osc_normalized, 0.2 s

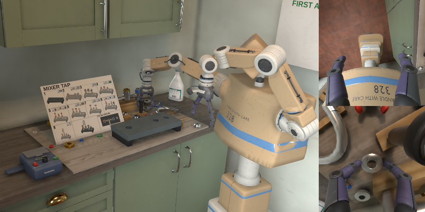R 198 -770 34, 0 0 -100, 96 -27 0, 51, tips 0 -34 146, 0 34 147. L 283 -31 274, 0 0 -100, 0 -100 0, 126, tips 0 75 146, 0 -74 147. Base. Camera 1131 1161 864, -44 -82 -35, -89 45 6

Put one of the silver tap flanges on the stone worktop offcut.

[0.000, 0.000, 0.000, 0.000, 0.000, 0.000, 0.44, 0.000, 0.017, -0.008, 0.000, -0.031, -0.012, 0.000, 0.000, 0.000, 0.000, 0.000, 0.000, -1.00, 0.000, 0.000, 0.000, 0.000, 0.000, 0.000, 0.000, 0.000, 0.000]
